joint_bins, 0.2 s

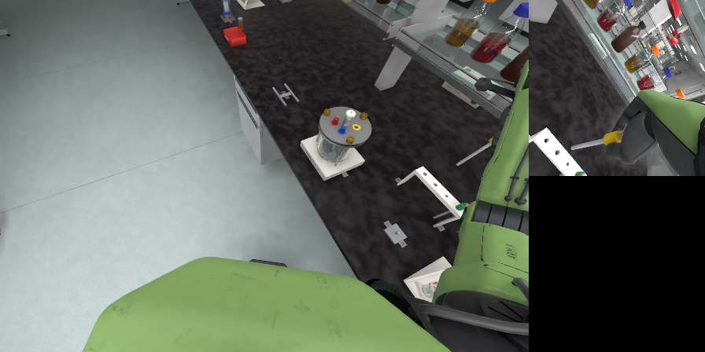R joints 42 43 83 -103 20, 529 -558 1191, -24 -22 -95, 65 -76 2, 6, tips 15 31 124, 16 60 125, 7 45 63, -10 42 56. Torso joints 851. Base. Camera 114 7 1589, 48 7 -87, 13 -99 0

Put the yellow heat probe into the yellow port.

127 128 129 128 128 0 128 128 128 128 128 128 128 128 128 128 128 128 128 128 128 147
